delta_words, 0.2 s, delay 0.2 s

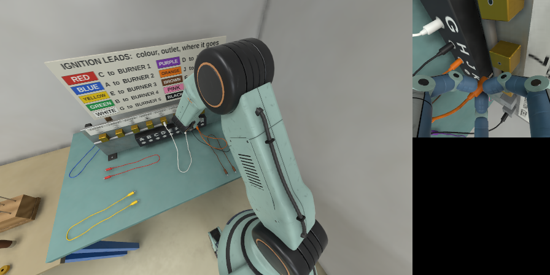R -75 563 579, 6 68 73, 47 -67 58, 10, tips 0 -14 132, 10 6 131, -11 7 132. Base. Camera 1547, 0 78 62, 100 0 0

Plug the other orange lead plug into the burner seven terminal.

R left 10 up 2 away 13 ccw 2 tipleft 2 close 10t500506496i500500501m507492493 B500500500
